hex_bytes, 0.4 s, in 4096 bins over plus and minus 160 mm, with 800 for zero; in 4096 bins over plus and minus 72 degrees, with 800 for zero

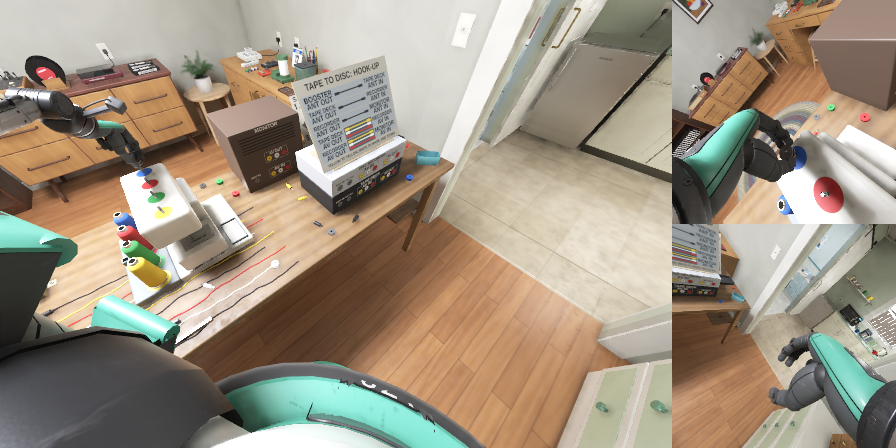R 475 99 62, 5 99 13, 33 -14 93, 44, tips 16 17 125, 24 76 125, 6 76 125, -10 40 66, -21 39 59. L -575 365 547, 0 100 2, 34 2 -94, 18, tips 15 -28 124, 24 -60 126, 6 -63 125, -10 -43 56, -22 -42 51. Base. Head 20 48. Camera 644, -1 77 64, 100 2 0

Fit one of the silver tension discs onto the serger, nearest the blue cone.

8008008008008008008A98008008008008008008008008008008008008008008007FA7FE8648127F7801F97800800800800800800800800800800800800800800800800800800800800
